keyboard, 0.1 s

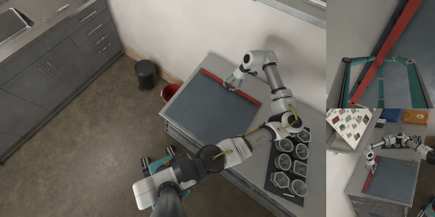R 467 882 508, 0 100 0, -62 0 -79, 27, tips 0 -24 199, 15 10 198, -14 10 198. Base. Camera 913, -1 93 36, 100 1 0

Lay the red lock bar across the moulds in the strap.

> r5 x15
